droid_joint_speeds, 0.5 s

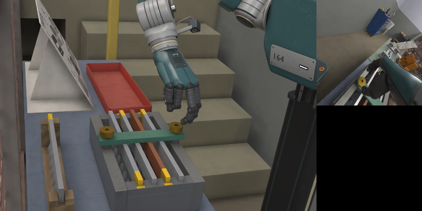R joints 126 42 -133 119 -46 32 135, 423 -27 155, 1 1 -100, 3 100 1, 47, tips 15 16 124, 23 77 125, 6 78 125, -10 40 66, -22 39 60. Torso joints 664. Base. Camera 968 573 549, -57 -70 -43, -80 59 10

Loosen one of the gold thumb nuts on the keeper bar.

[-0.06, 0.03, 0.01, 0.00, -0.08, -0.01, 0.01, 0.63, 0.000, 0.012, 0.000, 0.000, -0.009, 0.000, 0.000, -0.008, 0.000, 0.000, 0.000, 0.000, 0.000, 0.000, 0.000, -0.001, 0.000, 0.000, 0.000]
